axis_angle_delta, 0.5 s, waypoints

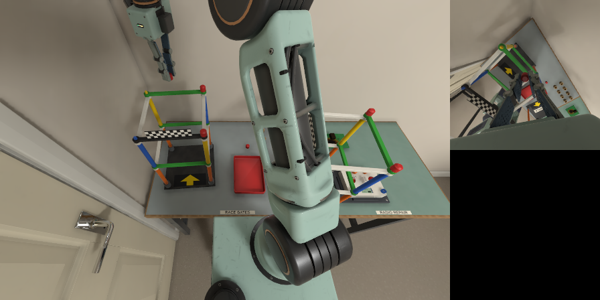R 517 318 450, 0 0 -100, 92 -39 0, 18. Base. Head 0 57. Camera -10 136 807, 54 0 -84, 0 -100 0

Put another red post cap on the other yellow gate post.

position: 0.0 -0.1 0.0; rotation: 1.00 0.07 -0.02 0.1; gripper: 1.3
base: 0.0 2.6 0.0
head: -0.1 -0.1
